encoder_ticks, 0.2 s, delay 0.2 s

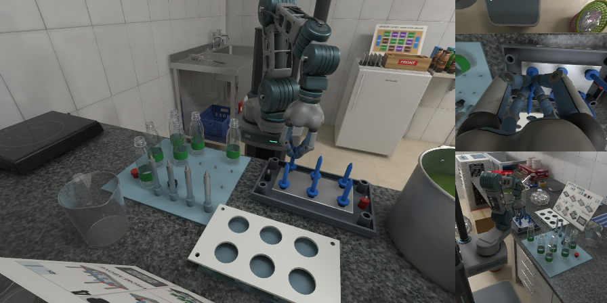R joints -34 -8 -25 143 11 61 -13, 368 193 113, 7 -5 -100, 70 72 1, 6, tips 0 -11 156, 13 0 156, 0 14 158, -12 0 157. Torso joints 541. Base. Camera 978 228 484, -77 -32 -55, -39 92 1
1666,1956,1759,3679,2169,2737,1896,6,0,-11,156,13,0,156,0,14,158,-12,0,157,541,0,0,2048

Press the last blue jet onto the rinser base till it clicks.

1667,1956,1765,3679,2166,2731,1897,0,0,12,141,-19,0,132,0,-22,131,23,0,131,541,0,0,2048
